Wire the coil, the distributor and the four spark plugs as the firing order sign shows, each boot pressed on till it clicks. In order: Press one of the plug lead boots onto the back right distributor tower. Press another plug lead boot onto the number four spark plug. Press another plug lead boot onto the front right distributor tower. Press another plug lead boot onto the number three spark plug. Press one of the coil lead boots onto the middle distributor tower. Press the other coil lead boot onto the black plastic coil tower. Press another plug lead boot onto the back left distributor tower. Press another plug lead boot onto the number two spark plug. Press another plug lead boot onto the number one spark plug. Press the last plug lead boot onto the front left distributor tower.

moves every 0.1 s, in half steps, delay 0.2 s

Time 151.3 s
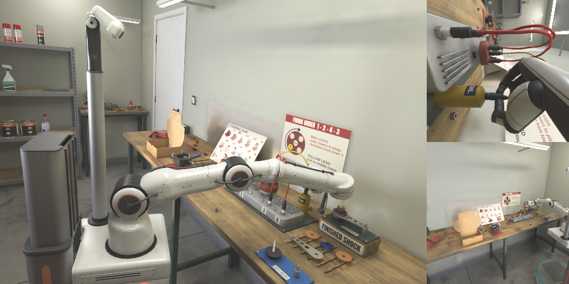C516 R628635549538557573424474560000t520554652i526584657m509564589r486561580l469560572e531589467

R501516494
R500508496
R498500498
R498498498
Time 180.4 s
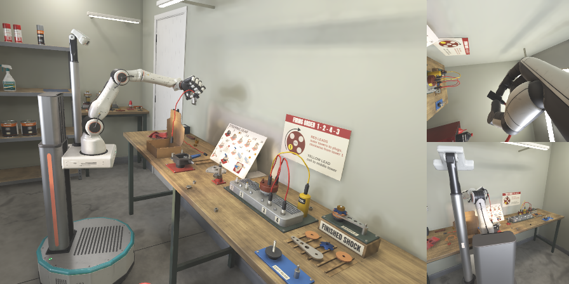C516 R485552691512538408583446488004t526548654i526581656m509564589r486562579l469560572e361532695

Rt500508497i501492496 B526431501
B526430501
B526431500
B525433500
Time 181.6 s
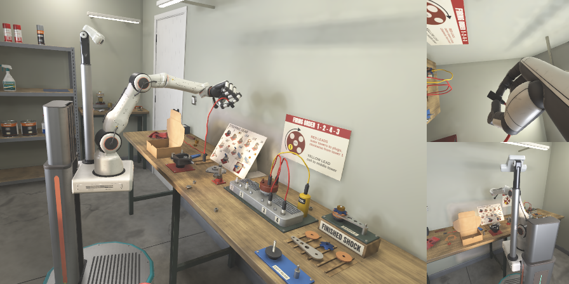C516 R537552617512538408583446488003t526548654i526581656m509564589r486562579l469560572e412532621

B515459500
B514464500
B512468501
B510474501
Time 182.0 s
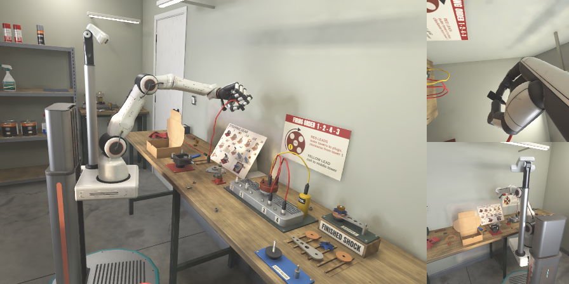C516 R548553601512538408583446488003t526548654i526581656m509564589r486562579l469560572e423532605

B508479500
B506484500
B504489500
B502494500
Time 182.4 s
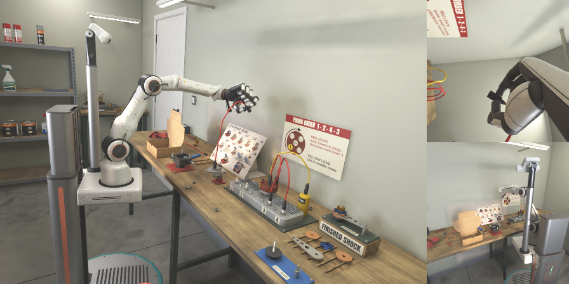C516 R554552593512538408583446488003t526548654i526581656m509564589r486562579l469560572e429532596

hold
hold
hold
hold
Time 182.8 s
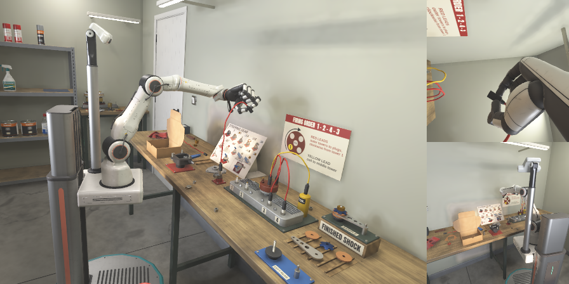C516 R554552592512538408583446489003t526548654i526581656m509564589r486562579l469560572e430532595

hold
hold
hold
hold
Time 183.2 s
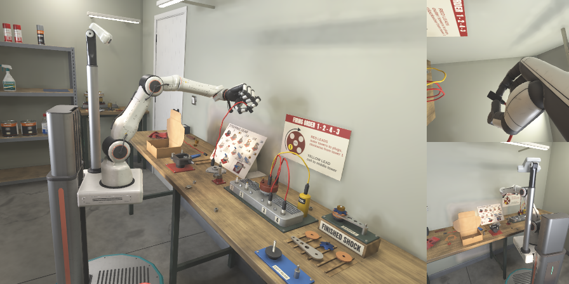C516 R554552592512538408583446489003t526548654i526581656m509564589r486562579l469560572e430532595

hold
hold
hold
hold
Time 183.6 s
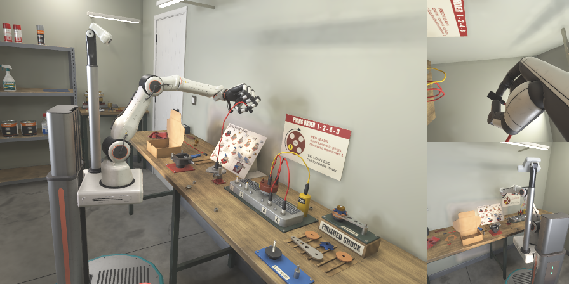C516 R554552592512538408583446489003t526548654i526581656m509564589r486562579l469560572e430532595

hold
hold
hold
hold
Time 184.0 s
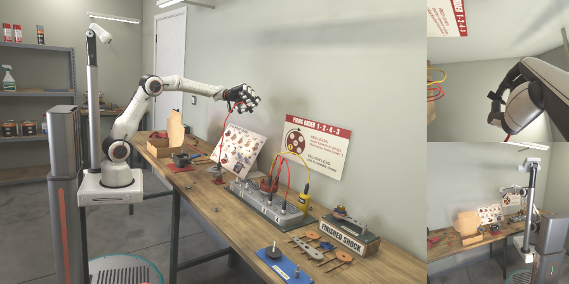C516 R554552592512538408583446489003t526548654i526581656m509564589r486562579l469560572e430532595

hold
hold
Rt499508497
hold
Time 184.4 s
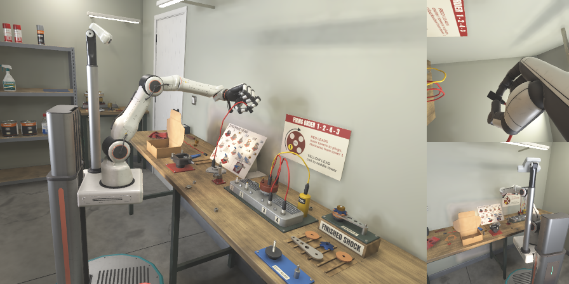C516 R554552592512538408583446489003t526548654i526581656m509564589r486562579l469560572e430532595

hold
hold
hold
hold
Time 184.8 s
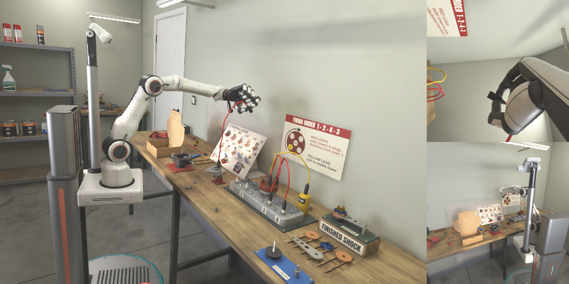C516 R554552592512538408583446489003t525548654i526581656m509564589r486562579l469560572e430532595

hold
hold
hold
hold
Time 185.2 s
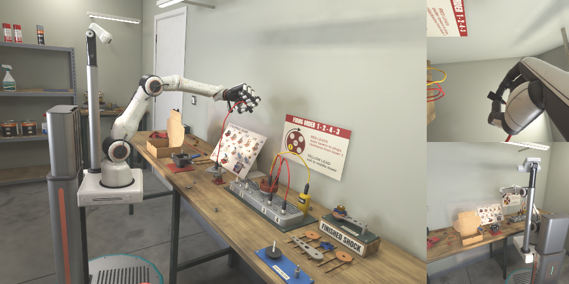C516 R554552592512538408583446489003t525548654i526581656m509564589r486562579l469560572e430532595

hold
hold
hold
hold
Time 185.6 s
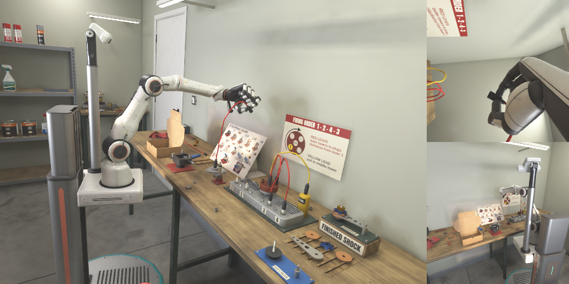C516 R554552592512538408583446489003t525548654i526581656m509564589r486562579l469560572e430532595

hold
hold
hold
hold
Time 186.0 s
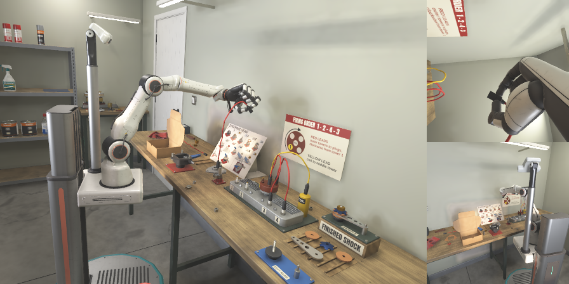C516 R554552592512538408583446489003t525548654i526581656m509564589r486562579l469560572e430532595

hold
hold
hold
hold
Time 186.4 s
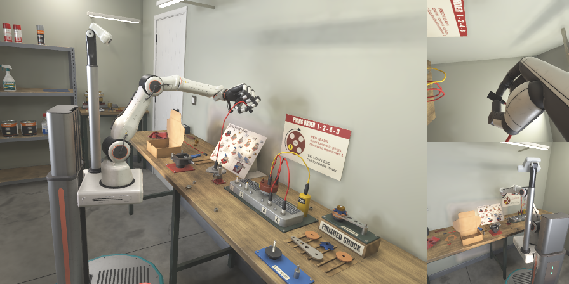C516 R554552592512538408583446489003t525548654i526581656m509564589r486562579l469560572e430532595

hold
hold
hold
R498504498
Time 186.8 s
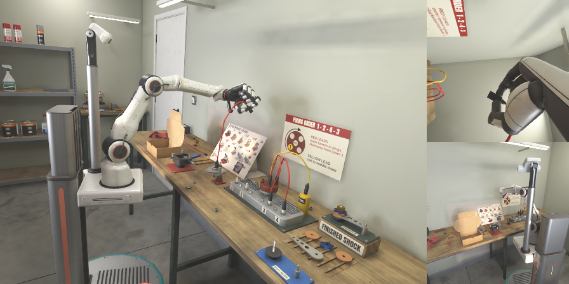C516 R554552592512538408583446489003t525548654i526581656m509564589r486562579l469560572e430532595

R498512498
R498526496
R498536496t500509496
R496548496t501511495i502490495
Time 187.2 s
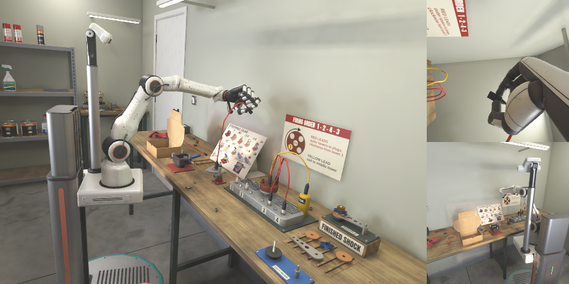C516 R554556592512538408583446489003t525548654i526581656m509564589r486562579l469560572e430533595

R496560498t501513494i502488494
R498572498t501514493i502487493
R498580498t501516493i503485492
R500584496500502504500t502517492i504483491
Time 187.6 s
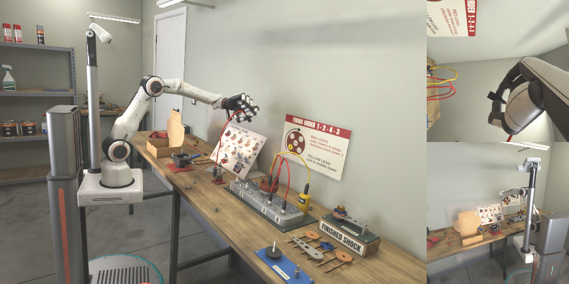C516 R554569592512538408583446489002t525549654i526581656m509564589r486562579l469560572e432534596

R502584498501502508500
R506582497501500510500
R510576497502500514500
R518574496500500518500
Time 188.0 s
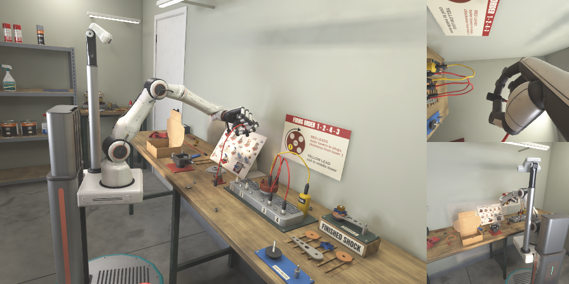C516 R555587591510538408585449488001t523550653i533580656m509564589r486562579l469560572e437537599

R526570497500500520500
R536566494501500524500
R545558491501498526500t505516493
R553552488501498528500
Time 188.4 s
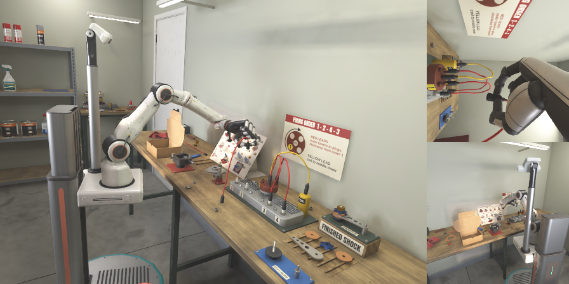C516 R560604591503539408592464488001t523550653i533580656m509564589r486562579l469560572e445544602

R561550487501498526500
R569546485503498524500
R570540478502498522500t506516493i496484490
R564534475500498520500
